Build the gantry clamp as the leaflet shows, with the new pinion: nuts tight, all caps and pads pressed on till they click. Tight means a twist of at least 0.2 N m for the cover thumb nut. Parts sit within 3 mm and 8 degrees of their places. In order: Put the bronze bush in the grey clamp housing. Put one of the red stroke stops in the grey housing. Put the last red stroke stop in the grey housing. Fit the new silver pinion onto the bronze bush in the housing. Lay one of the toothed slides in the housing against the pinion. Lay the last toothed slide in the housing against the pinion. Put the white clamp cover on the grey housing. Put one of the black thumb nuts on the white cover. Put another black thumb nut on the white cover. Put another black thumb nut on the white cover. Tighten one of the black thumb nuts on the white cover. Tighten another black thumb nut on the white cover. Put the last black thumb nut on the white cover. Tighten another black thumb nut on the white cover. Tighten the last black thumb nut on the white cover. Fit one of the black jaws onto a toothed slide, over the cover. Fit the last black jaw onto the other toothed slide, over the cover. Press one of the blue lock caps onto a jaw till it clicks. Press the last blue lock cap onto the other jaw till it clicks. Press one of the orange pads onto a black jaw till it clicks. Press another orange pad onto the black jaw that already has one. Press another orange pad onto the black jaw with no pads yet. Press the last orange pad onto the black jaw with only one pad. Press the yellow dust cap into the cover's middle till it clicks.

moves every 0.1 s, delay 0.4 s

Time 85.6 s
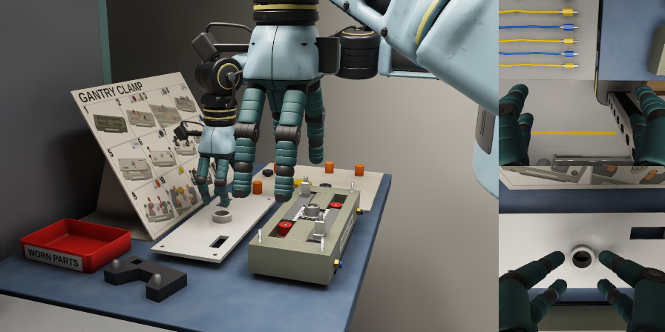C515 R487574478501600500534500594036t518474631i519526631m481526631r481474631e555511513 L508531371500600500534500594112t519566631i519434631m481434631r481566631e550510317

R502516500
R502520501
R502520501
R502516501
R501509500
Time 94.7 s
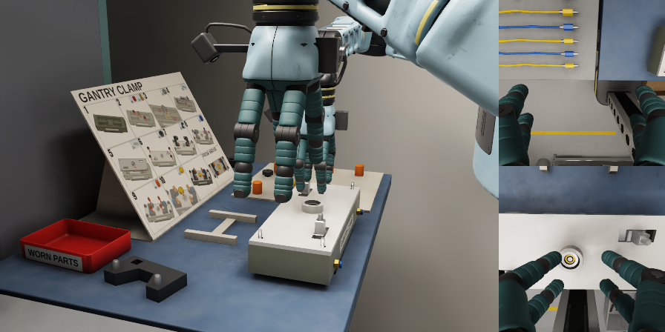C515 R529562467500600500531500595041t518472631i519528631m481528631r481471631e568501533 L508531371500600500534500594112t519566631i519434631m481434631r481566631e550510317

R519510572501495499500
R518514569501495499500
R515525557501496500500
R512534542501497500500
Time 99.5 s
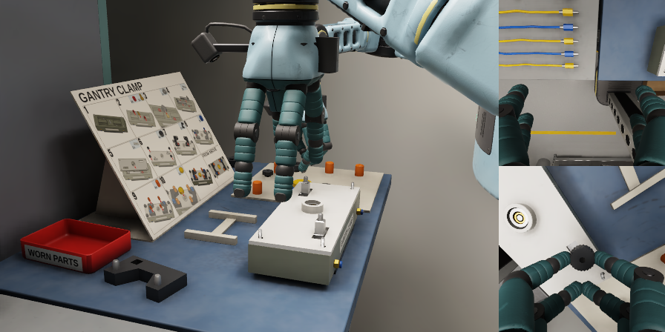C515 R525560483501600501434500575021t518482630i519519630m481506626r481494626e575503540 L508531371500600500534500594112t519566631i519434631m481434631r481566631e550511317

R471496433499453502500
R475508441499458502500
R480521453499466502500
R488528471499478502500
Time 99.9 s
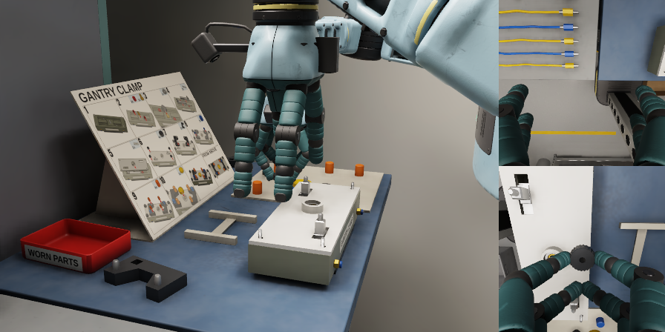C515 R514558459502600501403502525021t518482630i519519630m481506626r481494626e559503520 L508531371500600500534500594112t519566631i519434631m481434631r481566631e550511317

R494526486499489502500
R499518497
hold
R501502501
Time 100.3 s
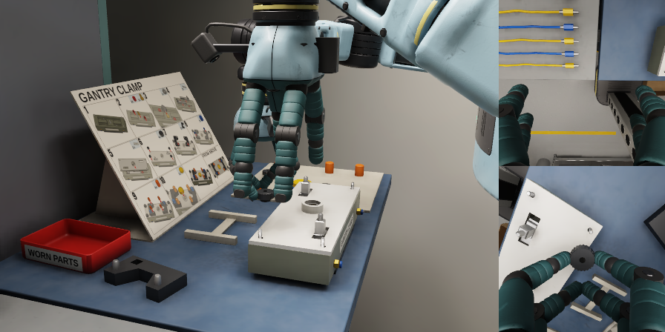C515 R504560438502600501403502475021t518482630i519519630m481506626r481494626e552506498 L508531371500600500534500594112t519566631i519434631m481434631r481566631e550511317

hold
hold
hold
hold
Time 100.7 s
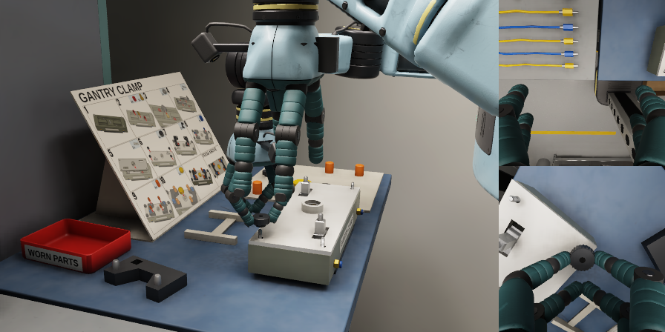C515 R503567435501600500406501466021t518482630i519519630m481506626r481494626e552510494 L508531371500600500534500594112t519566631i519434631m481434631r481566631e550510317

hold
R502499502
hold
hold
hold
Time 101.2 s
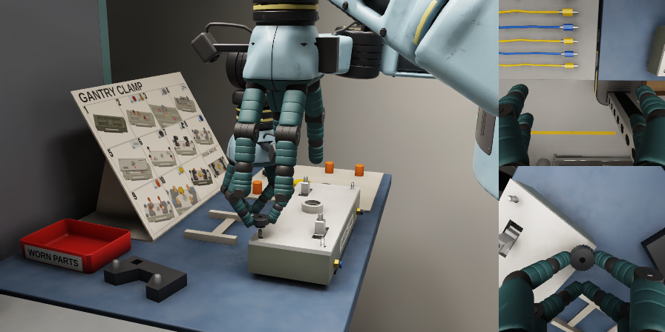C515 R503567435500600500406500466021t518482630i519519630m481506626r481494626e552510494 L508531371500600500534500594112t519566631i519434631m481434631r481566631e550511317

hold
R501500501501500501500
R501501501501500502500
R501503501
R501504501500500502500
R501505501
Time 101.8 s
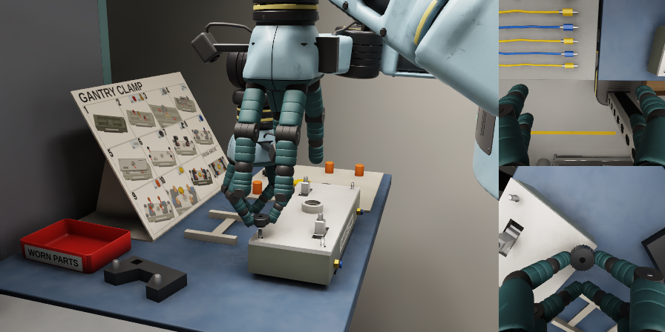C515 R503567435500600500406500466021t518482630i519519630m481506626r481494626e552510494 L508531371500600500534500594112t519566631i519434631m481434631r481566631e550511317

R502505501
R502505501
R502505501
R501505501
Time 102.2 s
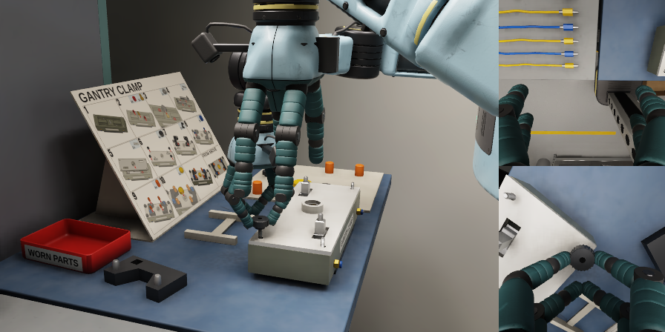C515 R502568435498600501406499466021t518482630i519519630m481506626r481494626e552510495 L508531371500600500534500594112t519566631i519434631m481434631r481566631e550511317

R501505501
hold
hold
hold
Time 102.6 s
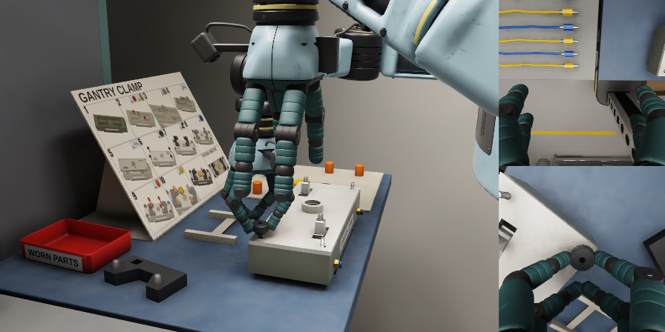C515 R503570435498600501406498466021t518482630i519519630m481506626r481494626e552511495 L508531371500600500534500594112t519566631i519434631m481434631r481566631e550511317

R501501501t500510497i500484494m500495498r500505498
Rt500503499i500494498m500498499r500502499
Rt500499500i500501500m500501500r500499500
R501500501t500497500i500503500m500503500r500497500
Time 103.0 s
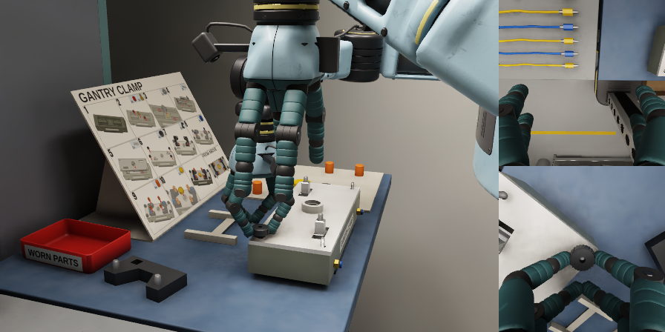C515 R503572435498600501406498466021t518482630i519519630m481506627r481494627e552511495 L508531371500600500534500594112t519566631i519434631m481434631r481566631e550511317

R501493502t500495500i500505500m500505500r500495500
R502485504500503500500t500492500i500508500m500513502r500487502
R503480516500514500500t500494501i500505501m500515504r500485504
R504482529500527500500t500497501i500502501m500513504r500487504
R504489542500538500500m500508502r500491502e506488533
R504497548500544499500i500499500m500505501r500495501e508492536
R504501551500547499500
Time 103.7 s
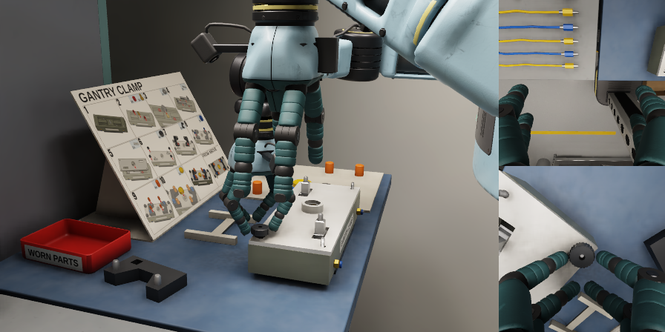C515 R502570436498600501406498467032t518476630i519525631m481512627r481488627e552511495 L507531371500600500534500594112t519566631i519434631m481434631r481566631e550511317

R504503551500548499500
R504503552500548499500
R505503552500548500500r500499500
R505503552500547500500
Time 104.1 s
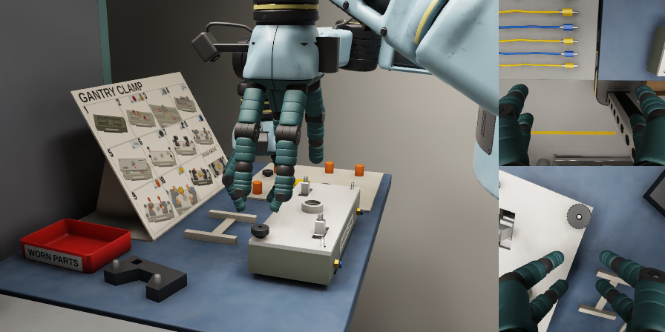C515 R503566448498600501400498505037t518473631i519527631m481524631r481475631e554507506 L508531371500600500534500594112t519566631i519434631m481434631r481566631e550510317

R505504551500547500500
R504504551500547499500
R504504551500548499500
R504503552500548500500
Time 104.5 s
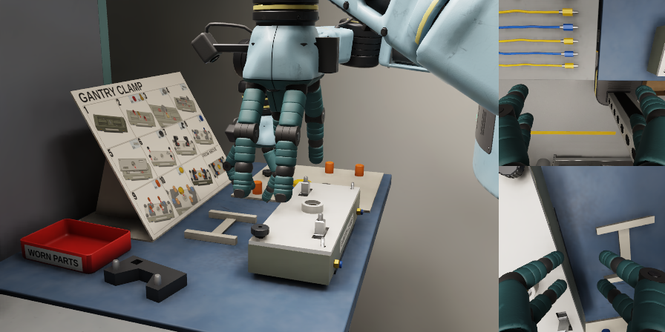C515 R504567463499600502415499553037t518473631i519526631m481526631r481474631e558506519 L508531371500600500534500594112t519566631i519434631m481434631r481566631e550510317

R504503552500548500500
R504503552500547500500
R505504551500547500500
R505504551501547500500e519499518
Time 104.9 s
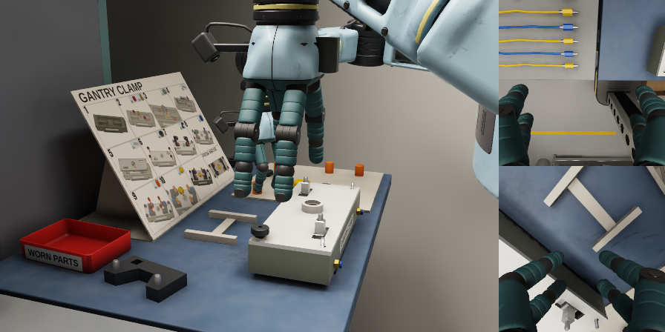C515 R506568483501600501464499593037t518473631i519526631m481526631r481474631e565507530 L508531371500600500534500594112t519566631i519434631m481434631r481566631e550510317

R505504551501548500500e518498516
R504503552501548500500
R504503552500548500500
R504503551500547500500
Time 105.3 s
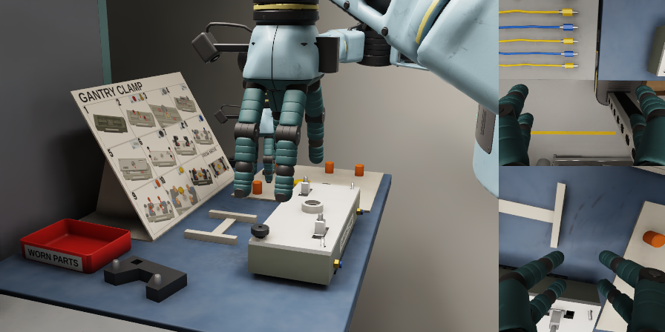C515 R507570501501600500520500598037t518473631i519526631m481526631r481474631e572507539 L508531371500600500534500594112t519566631i519434631m481434631r481566631e550510317

R504504551501547501500
R504503551501547501500
R504503551501547501500
R504503551501548500500
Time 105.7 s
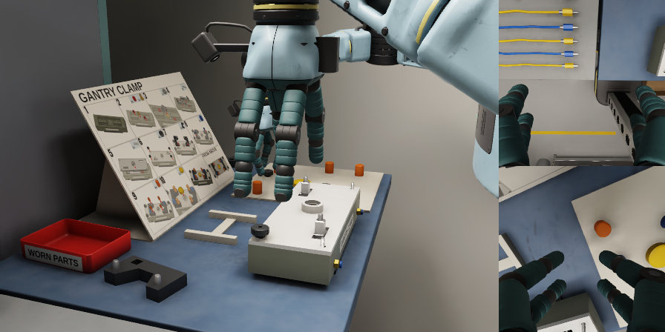C515 R508571516501600500565499576037t518473631i519526631m481526631r481474631e579507545 L508531371500600500534500594112t519566631i519434631m481434631r481566631e550510317

R505504551501547500500
R504503549501546500500
R504504545501542500500
R503507534501532500500
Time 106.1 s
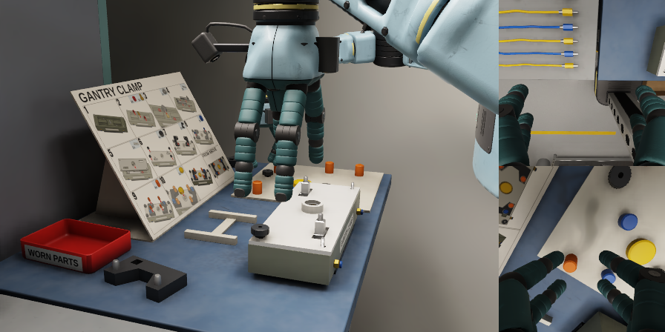C515 R509572536500600499598500522037t518473631i519526631m481526631r481474631e584508548 L508531371500600500534500594112t519566631i519434631m481434631r481566631e550510317

R503510522501520501500
R502508511501510501500
hold
hold
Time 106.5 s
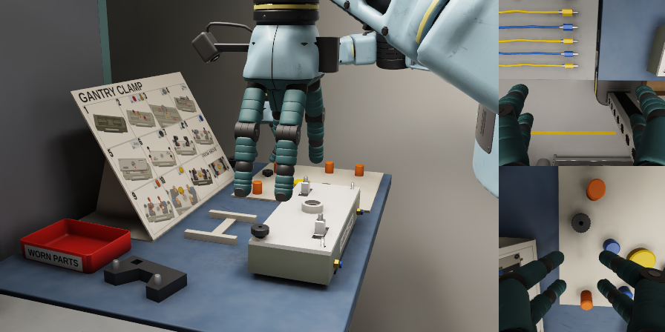C515 R510574553501600500594499467037t518473631i519526631m481526631r481474631e586510550 L508531371500600500534500594112t519566631i519434631m481434631r481566631e550510317

hold
hold
hold
hold
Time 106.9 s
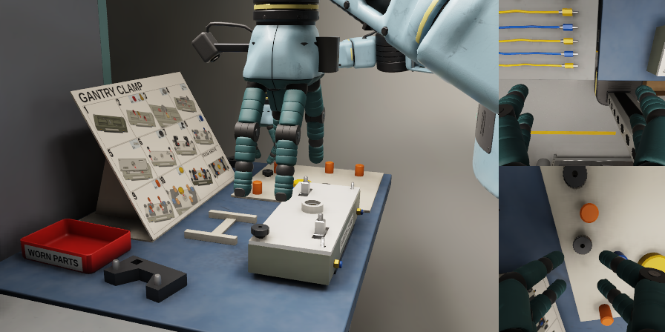C515 R511576559500600500587500450037t518473631i519526631m481526631r481474631e586511550 L508531371500600500534500594112t519566631i519434631m481434631r481566631e550510317

R501499498
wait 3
R501505500
R502511500e496500498
R502518500499500500500e497503498
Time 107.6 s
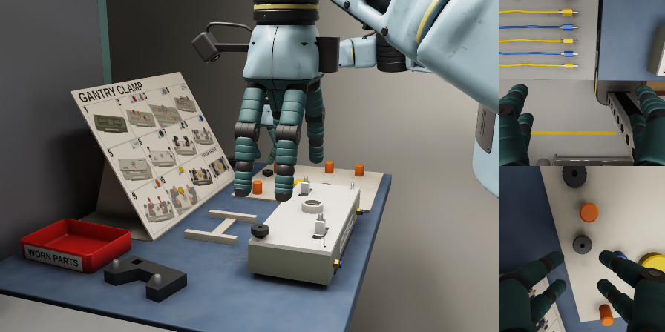C515 R511576559500600500587500450037t518473631i519526631m481526631r481474631e586511550 L508531371500600500534500594112t519566631i519434631m481434631r481566631e550510317

R502522500e496506498
R502521500e496510499
R502518500t500506500i500495500m500496500r500504500
R502510500
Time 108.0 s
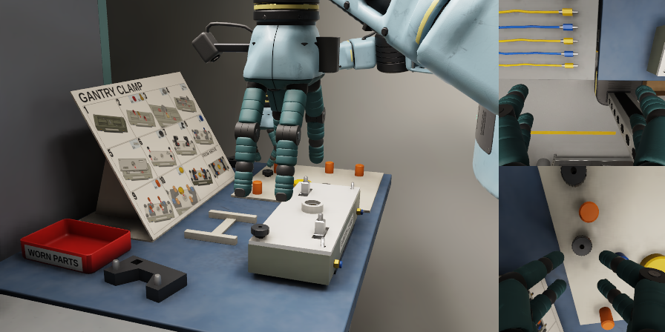C515 R511579559500600500587500450037t518473631i519526631m481526631r481474631e586511550 L508531371500600500534500594112t519566631i519434631m481434631r481566631e550511317

Rt500506500i500495500m500496500r500504500
Rt500504500i500495500m500496500r500504500
Rm500496500r500504500
Rt500504499i500495499m500496499r500504499
